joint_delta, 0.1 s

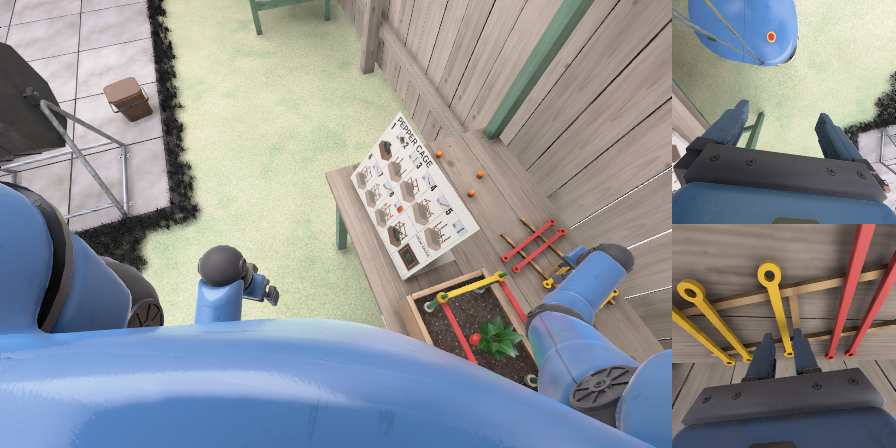R joints 45 28 50 0 -57 0, 496 -625 733, 25 -25 -93, 70 71 0, 27. L joints 10 -35 143 0 -108 -10, 212 238 871, 0 0 -100, 0 100 0, 94. Torso joints 684. Base. Camera 92 12 1589, 43 9 -90, 19 -98 0

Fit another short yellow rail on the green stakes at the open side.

R500509468500522500500 L499501499500500501500 B500500500
